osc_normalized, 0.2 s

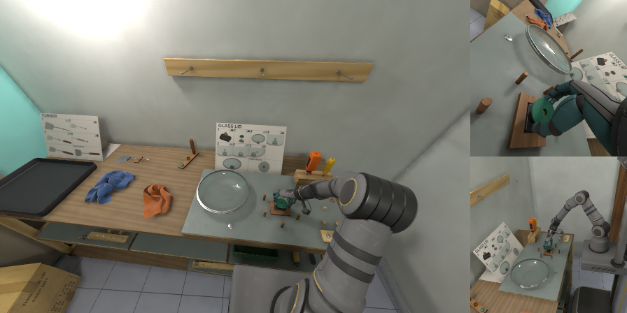R 458 -13 76, 2 2 -100, 50 87 2, 47, tips 12 10 105, 20 69 106, 5 70 105. Base. Camera 23 167 747, 74 8 -67, 11 -99 0

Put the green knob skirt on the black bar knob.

[0.000, 0.000, -0.023, 0.000, 0.000, 0.000, 0.21, 0.000, 0.000, 0.000, 0.000, 0.000, 0.000, 0.000, 0.000, 0.000, 0.000, 0.000, 0.000]
